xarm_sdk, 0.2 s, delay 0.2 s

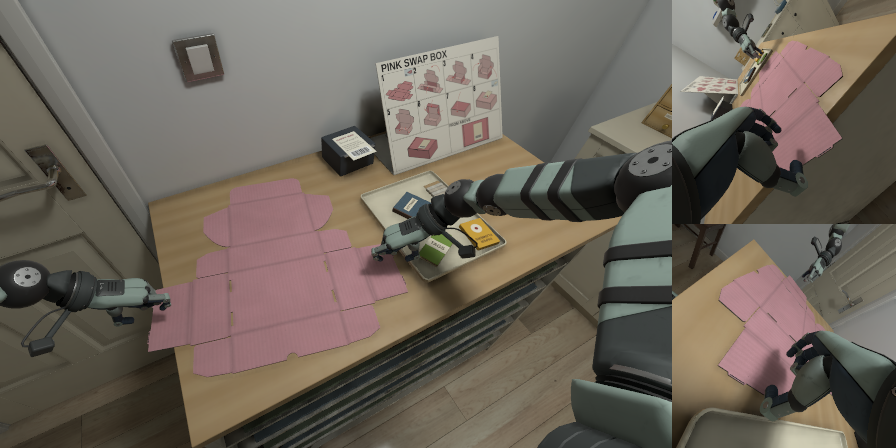R 498 -243 43, 1 9 -100, 16 98 9, 32, tips 13 9 91, 13 70 91, 5 37 62, -8 34 55. L 495 257 41, 0 -8 -100, -15 99 -8, 31, tips 13 -10 91, 13 -70 91, 5 -37 62, -8 -34 56. Base. Head -14 49. Camera 131 -21 635, 64 -16 -75, -25 -97 0
right.set_servo_cartesian([497.8, -242.5, 42.7, 174.7, -0.4, 170.7])
right.set_gripper_position(333)
right.move_thumb(13.0, 9.0, 91.2)
right.move_index(12.8, 69.5, 91.4)
right.move_middle(5.1, 36.8, 62.3)
right.move_ring(-8.3, 33.7, 55.2)
left.set_servo_cartesian([495.1, 257.2, 41.1, -175.4, -0.5, -171.5])
left.set_gripper_position(325)
left.move_thumb(13.2, -9.7, 91.1)
left.move_index(12.7, -69.6, 91.4)
left.move_middle(5.2, -36.7, 62.3)
left.move_ring(-8.4, -34.1, 55.6)
base.move(0.0, 0.0, 0.0)
head.move(-14.3, 48.7)

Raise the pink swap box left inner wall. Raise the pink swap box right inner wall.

right.set_servo_cartesian([497.8, -243.4, 25.3, 174.7, 0.0, 171.5])
right.set_gripper_position(331)
right.move_thumb(12.6, 9.7, 91.0)
right.move_index(12.5, 69.0, 91.4)
right.move_middle(5.2, 36.8, 62.4)
right.move_ring(-8.3, 33.7, 55.3)
left.set_servo_cartesian([496.2, 256.1, 24.6, -175.4, -0.3, -172.1])
left.set_gripper_position(326)
left.move_thumb(13.1, -9.5, 91.0)
left.move_index(12.5, -69.3, 91.4)
left.move_middle(5.2, -36.7, 62.4)
left.move_ring(-8.4, -34.0, 54.8)
base.move(0.1, 0.1, 0.0)
head.move(-14.2, 48.7)
